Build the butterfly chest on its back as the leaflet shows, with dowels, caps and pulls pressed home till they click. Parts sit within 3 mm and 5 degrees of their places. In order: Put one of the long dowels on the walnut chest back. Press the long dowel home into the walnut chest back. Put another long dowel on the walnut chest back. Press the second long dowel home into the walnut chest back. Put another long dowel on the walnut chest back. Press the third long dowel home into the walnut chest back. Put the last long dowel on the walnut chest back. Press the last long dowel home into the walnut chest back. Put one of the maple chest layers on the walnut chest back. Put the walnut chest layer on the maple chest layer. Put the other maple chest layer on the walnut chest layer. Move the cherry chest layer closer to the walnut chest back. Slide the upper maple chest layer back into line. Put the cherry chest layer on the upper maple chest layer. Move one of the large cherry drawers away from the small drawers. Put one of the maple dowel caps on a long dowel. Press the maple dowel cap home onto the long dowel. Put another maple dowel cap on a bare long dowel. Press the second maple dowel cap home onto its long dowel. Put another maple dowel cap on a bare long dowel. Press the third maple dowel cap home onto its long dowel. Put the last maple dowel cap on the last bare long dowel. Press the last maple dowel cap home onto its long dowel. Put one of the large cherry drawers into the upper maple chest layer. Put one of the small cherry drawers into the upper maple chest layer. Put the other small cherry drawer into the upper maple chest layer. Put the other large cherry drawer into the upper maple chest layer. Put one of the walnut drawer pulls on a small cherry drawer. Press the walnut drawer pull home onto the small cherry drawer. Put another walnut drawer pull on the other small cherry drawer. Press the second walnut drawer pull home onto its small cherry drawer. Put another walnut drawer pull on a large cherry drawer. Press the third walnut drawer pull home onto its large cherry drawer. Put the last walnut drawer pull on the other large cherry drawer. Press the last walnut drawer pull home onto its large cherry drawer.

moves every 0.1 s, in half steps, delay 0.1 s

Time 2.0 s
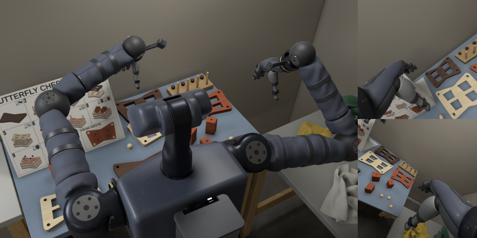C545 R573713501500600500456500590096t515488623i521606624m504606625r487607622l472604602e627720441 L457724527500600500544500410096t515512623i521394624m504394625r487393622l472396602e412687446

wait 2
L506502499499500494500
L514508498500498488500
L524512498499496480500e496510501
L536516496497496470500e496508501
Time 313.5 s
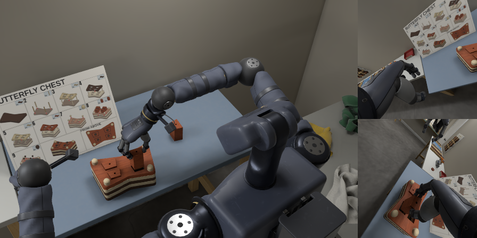C545 R465751459499600502409500459035t515520624i524569625m506571625r490543556l478542551e558701504 L405727404500600500566500425050t515486624i523421626m506420625r490459566l479461559e436715315

R500520502
R502510500
hold
R500500500
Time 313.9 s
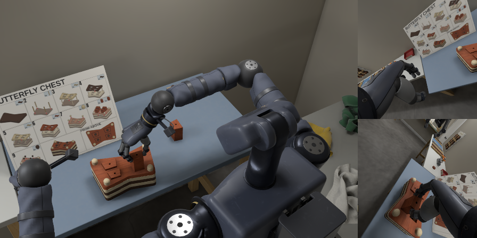C545 R465754459499600502409500459035t515520624i524569625m506571625r490543556l478542551e558702504 L405727404500600500566500425050t515486624i523421626m506420625r490459566l479461559e436715315

hold
hold
hold
R500510500
R500522500
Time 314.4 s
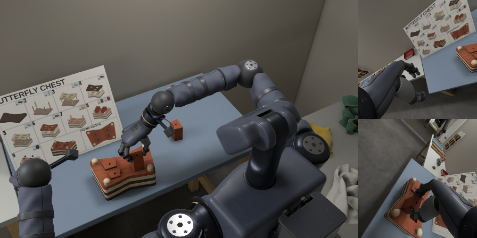C545 R464755459499600502409500459035t515520624i524569625m506571625r490543556l478542551e558703505 L405727404500600500566500425050t515486624i523421626m506420625r490459566l479461559e436715315

R502534500
R502538500e496514501
R500536500e498508500
R500530500e494512499
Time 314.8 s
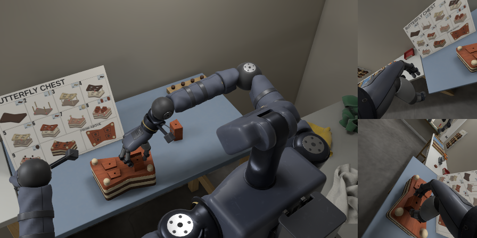C545 R464762459499600502409500459035t515520624i524569625m506571625r490543556l478542551e557705505 L405727404500600500566500425050t515486624i523421626m506420625r490459566l479461559e436715315

R502524500
R500516500
R500508500
L500500500
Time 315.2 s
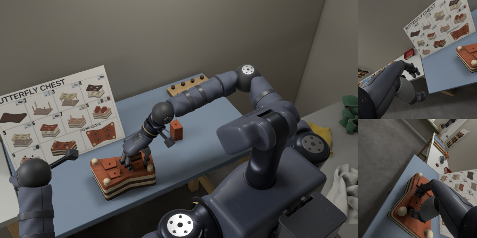C545 R464766459499600502409500459035t515520624i524569625m506571625r490543556l478542551e557708505 L405727404500600500566500425050t515486624i523421626m506420625r490459566l479461559e436715315

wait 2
Rt501510498i499495499m500495498
R500498500t500503500i500498500m500498500
Rt500499500i500501500m500501500
R500496500t500498500i500502500m500502500
R500488500t500497500i500504500m500504500
